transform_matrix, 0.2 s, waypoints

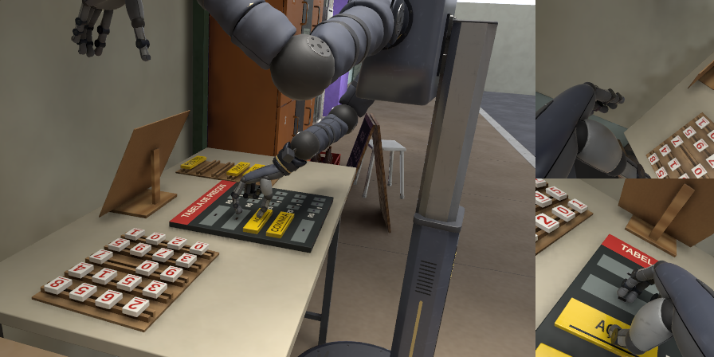R 328 225 896, 4 23 -97, 98 18 8, 39, tips 14 21 124, 24 75 125, 6 75 126, -10 40 66, -22 39 59. L 433 552 1292, 0 0 -100, -100 0 0, 96, tips 15 12 123, 21 -106 124, 4 -106 125, -13 -107 122, -28 -104 102. Base. Camera -164 1169 1344, 41 -86 -32, -89 -44 6
right matrix: -0.194 0.980 0.041 0.328 0.956 0.180 0.233 0.225 0.221 0.085 -0.972 0.896; gripper: 0.039; thumb: 0.014 0.021 0.124; index: 0.024 0.075 0.125; middle: 0.006 0.075 0.126; ring: -0.010 0.040 0.066; little: -0.022 0.039 0.059
left matrix: 0.000 -1.000 0.002 0.433 -1.000 0.000 0.002 0.552 -0.002 -0.002 -1.000 1.292; gripper: 0.096; thumb: 0.015 0.012 0.123; index: 0.021 -0.106 0.124; middle: 0.004 -0.106 0.125; ring: -0.013 -0.107 0.122; little: -0.028 -0.104 0.102
base: 0.000 0.000 0.000

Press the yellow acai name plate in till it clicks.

right matrix: -0.190 0.980 0.057 0.332 0.958 0.172 0.229 0.221 0.215 0.098 -0.972 0.908; gripper: 0.044; thumb: 0.018 0.015 0.125; index: 0.024 0.074 0.125; middle: 0.006 0.074 0.126
left matrix: 0.000 -1.000 0.000 0.436 -1.000 0.000 0.000 0.555 0.000 0.000 -1.000 1.291
